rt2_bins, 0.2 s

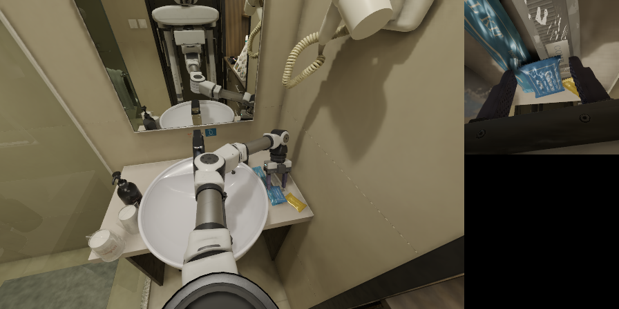R 697 -286 25, -44 6 -90, 6 -99 -9, 64. Base. Camera 253 -13 649, 74 -12 -67, -16 -99 0

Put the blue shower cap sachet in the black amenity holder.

0 128 128 126 128 128 128 106 128 128 128
